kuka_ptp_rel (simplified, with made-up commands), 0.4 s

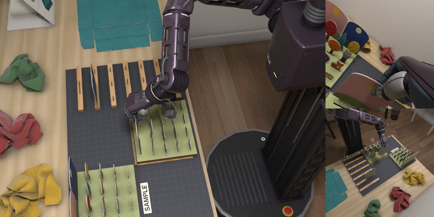R joints 112 2 -120 93 68 -66 106, 548 73 188, 7 -1 -100, 99 -12 7, 0, tips 13 34 105, 14 45 106, 5 37 57, -8 34 51, -18 33 47. Torso joints 656. Base. Camera 571 720 1206, -9 -55 -83, -99 16 0

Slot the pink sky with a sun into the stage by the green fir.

PTP_REL {A1 -1.23, A2 -0.33, A3 -0.41, A4 -0.22, A5 -1.27, A6 0.10, A7 0.87}
